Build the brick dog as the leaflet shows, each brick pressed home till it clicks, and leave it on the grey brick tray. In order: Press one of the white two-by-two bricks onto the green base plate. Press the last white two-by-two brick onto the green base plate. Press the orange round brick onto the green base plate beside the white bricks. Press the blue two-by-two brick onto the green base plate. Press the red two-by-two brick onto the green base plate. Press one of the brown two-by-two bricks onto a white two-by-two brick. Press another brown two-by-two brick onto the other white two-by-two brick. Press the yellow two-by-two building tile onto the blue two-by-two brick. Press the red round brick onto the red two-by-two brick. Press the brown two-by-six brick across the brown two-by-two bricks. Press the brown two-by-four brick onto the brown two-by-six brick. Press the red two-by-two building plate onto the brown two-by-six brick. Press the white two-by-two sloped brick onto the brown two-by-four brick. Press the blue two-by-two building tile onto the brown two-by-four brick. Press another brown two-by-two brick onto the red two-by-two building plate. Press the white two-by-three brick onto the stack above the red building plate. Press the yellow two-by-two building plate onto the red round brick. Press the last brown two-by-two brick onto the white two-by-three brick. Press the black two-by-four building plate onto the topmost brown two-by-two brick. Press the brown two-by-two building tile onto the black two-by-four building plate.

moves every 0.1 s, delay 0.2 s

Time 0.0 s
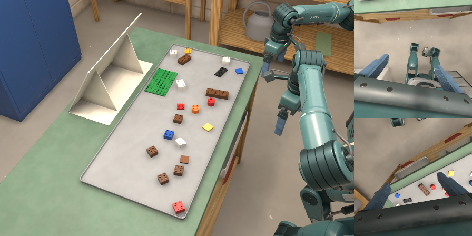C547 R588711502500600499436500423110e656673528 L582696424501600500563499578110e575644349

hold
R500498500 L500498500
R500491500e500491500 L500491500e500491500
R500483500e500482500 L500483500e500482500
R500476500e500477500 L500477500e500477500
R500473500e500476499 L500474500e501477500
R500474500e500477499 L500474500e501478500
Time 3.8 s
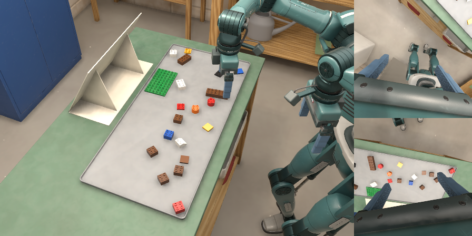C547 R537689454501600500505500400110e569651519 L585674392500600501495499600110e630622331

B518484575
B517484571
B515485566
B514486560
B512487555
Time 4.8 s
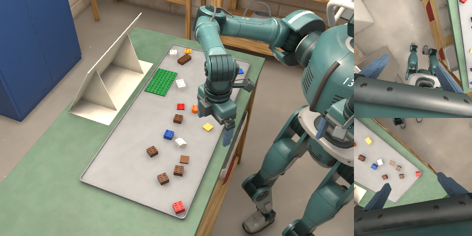C547 R527689408501600500551500414110e525651481 L598674376500600501449499586110e666622343

B502498510
hold
hold
hold
hold
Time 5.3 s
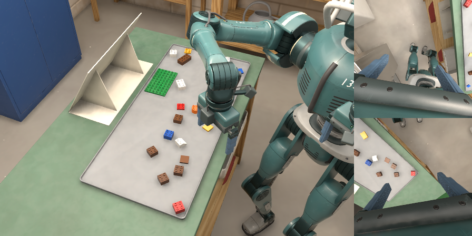C547 R527689402501600500556500417110e521651475 L600674374500600501444499583110e670622346

R496498508500508501500
R491496516500516502500
R487495522500519503500
R485495526499519503500
R484494529499519503500
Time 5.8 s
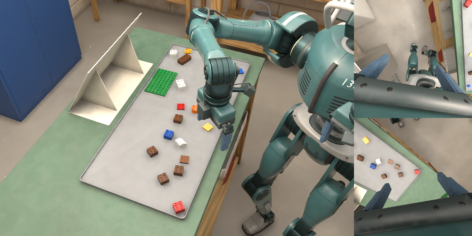C547 R525688407499600500543501410110e520650478 L600674374500600501444499583110e670622346

R483493531499519502500
R482492532499519502500
R481492533499519502500e502492532
R482493533499519503500e505488532
R482493532499519503500e505492531
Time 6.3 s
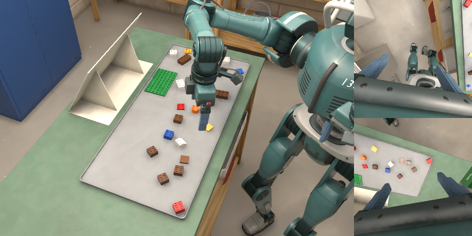C547 R516684423494600499508500400110e518649494 L600674374500600501444499583110e670622346

R482493532499518502500e504498529
R482492533498518502500
R482492533498519503500
R482492532498519503500
R482493532498518503500
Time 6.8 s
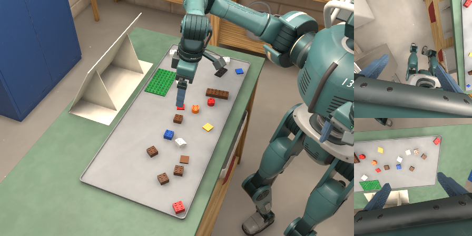C547 R506680440489599499473496404110e521646511 L600674374500600501444499583110e670622346

R482493532498518503500
R482492533497519503500
R482492533497519503500
R482493533497519503500
R482493532497518503500e509503519
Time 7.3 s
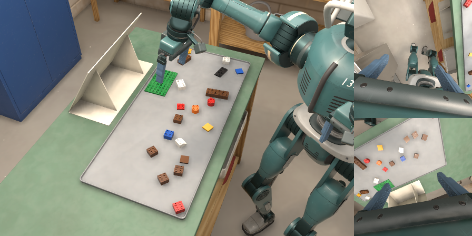C547 R496676458483599499442490419110e524649524 L600674374500600501444499583110e670622345

R482492532497518503500e509502518
R481492533496518503500
R481493533496519502500
R482493533496518502500
R482492532496518503500
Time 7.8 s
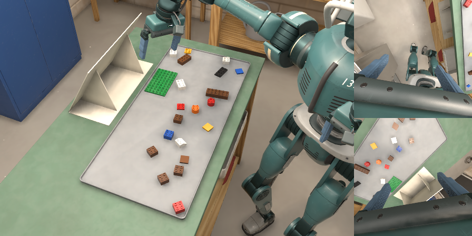C547 R486672476478598499419482444110e528652535 L600674374500600501444499583110e670622346

R482492533496519504500
R482492533496519503500
R482492533495518503500
R482493532495518503500
R482493532495518503500
